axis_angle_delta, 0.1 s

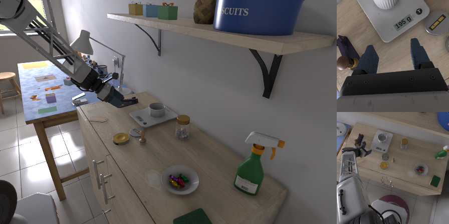R 550 379 111, 68 -31 -67, -43 -90 -2, 65. Camera 227 -482 544, 52 71 -48, 82 -57 4

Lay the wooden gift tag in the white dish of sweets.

position: -4.7 3.1 -1.0; rotation: 0.00 0.24 -0.97 6.7; gripper: 6.8
